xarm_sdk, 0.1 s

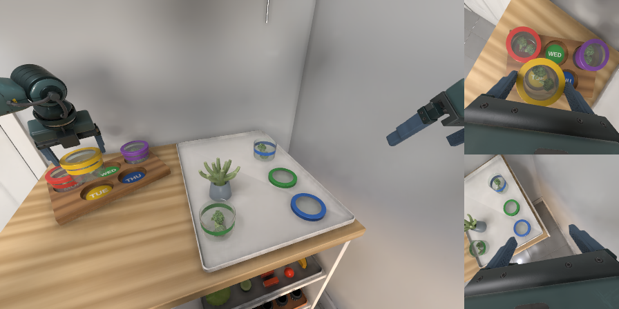R 493 -261 1110, 51 14 -85, 23 -97 -2, 105. L 471 506 993, 25 29 -92, 76 -65 1, 93. Base. Head 12 33. Camera 117 18 1279, 82 17 -54, 20 -98 0
right.set_servo_cartesian([493.2, -261.0, 1110.4, -178.8, -32.0, 12.4])
right.set_gripper_position(812)
left.set_servo_cartesian([470.6, 505.9, 992.6, 179.6, -22.5, 49.6])
left.set_gripper_position(720)
base.move(0.0, 0.0, 0.0)
head.move(11.5, 33.0)

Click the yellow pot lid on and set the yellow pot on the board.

right.set_servo_cartesian([493.4, -261.0, 1110.3, -178.8, -32.0, 12.4])
left.set_servo_cartesian([469.8, 504.7, 971.6, 179.6, -22.5, 49.5])
left.set_gripper_position(636)
